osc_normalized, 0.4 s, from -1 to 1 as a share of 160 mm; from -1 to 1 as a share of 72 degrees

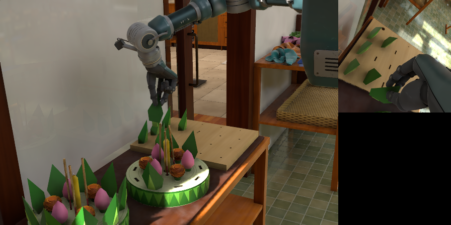R 581 -103 202, 2 17 -99, -11 -98 -17, 2, tips 15 39 124, 24 56 126, 6 55 125, -10 41 61, -21 40 55. Base. Camera -67 937 601, 47 -81 -34, -87 -49 -4

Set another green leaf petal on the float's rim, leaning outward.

[-0.031, 0.324, -0.025, -0.001, 0.001, 0.507, 1.00, 0.000, 0.000, 0.000, 0.000, 0.000, 0.000, 0.000, 0.000, 0.000, 0.000, 0.000, 0.000, 0.000, 0.000, 0.000, 0.000, 0.000, 0.000]
